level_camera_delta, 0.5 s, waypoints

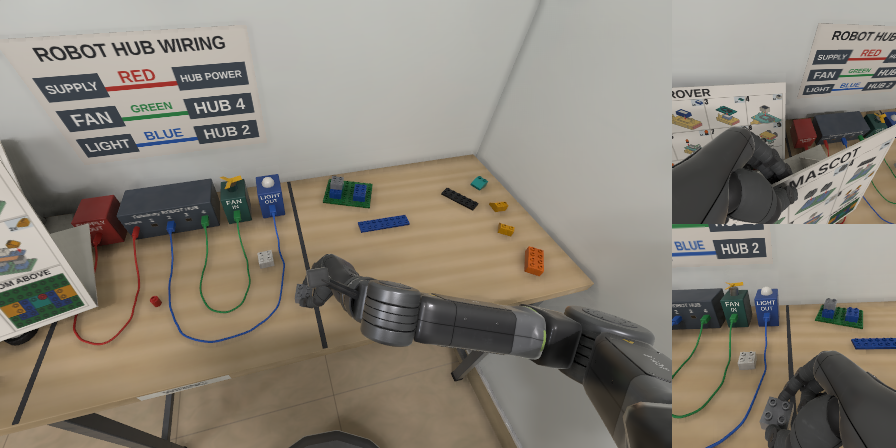R -50 513 297, -61 79 4, 7 0 100, 15, tips 15 25 124, 15 66 125, 6 44 67, -10 41 59, -21 40 53. L -636 221 245, 65 76 -2, 30 -29 -91, 0, tips 16 -41 124, 21 -53 126, 5 -51 124, -12 -48 121, -28 -50 110. Base. Head -9 45. Camera 573, 1 74 67, 100 -1 0

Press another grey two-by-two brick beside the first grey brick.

R549493613500504500485t501518495i502483495m500501496r500501497l500502498 L501499500500500500500t503463478i498526486m500509495r501504498l500499500 B500500500 E500500
